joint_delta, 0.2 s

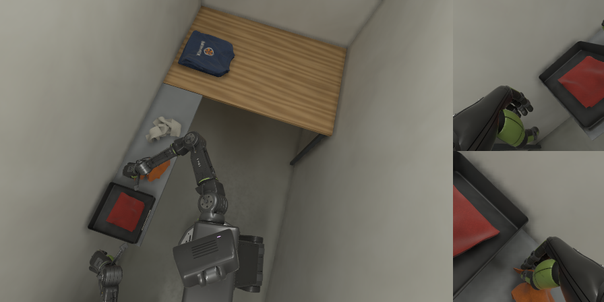R joints 59 66 -87 94 43 -38 54, 511 -373 28, 0 0 -100, 100 -4 0, 0, tips 15 38 125, 21 51 126, 2 47 125, -13 47 122, -28 49 110. L joints 79 32 -86 114 46 -77 69, 475 38 182, 0 0 -100, -96 28 0, 30, tips 15 -24 124, 21 -69 125, 4 -69 125, -13 -70 121, -28 -72 109. Torso joints 445. Base. Camera 44 -73 1412, -3 -36 -93, -99 -12 7

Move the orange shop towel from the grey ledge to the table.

R505506502510506492496500t505537480i497478489m503490494r500500500l500500500 L500500500500500500500501t500500500i500500500m500500500r500500500l500500500 B500500500
